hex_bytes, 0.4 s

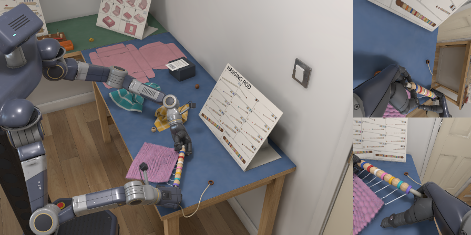R -39 1166 940, 8 87 48, 100 -9 0, 36, tips 60 -13 115, 21 42 64, 5 33 87, -9 37 59, -15 24 69. L -4 1102 1123, -15 9 -98, -54 -84 0, 9, tips 18 -30 106, 18 -63 108, 6 -44 64, -10 -42 57, -21 -41 52. Base. Camera 1953, -1 63 78, 100 2 0

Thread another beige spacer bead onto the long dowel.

77C7BF7DC8098077EBA118008008008008008008008008008008008008008008007D381188D800800800FFF800800800800800800800800800800800800800800800800800800
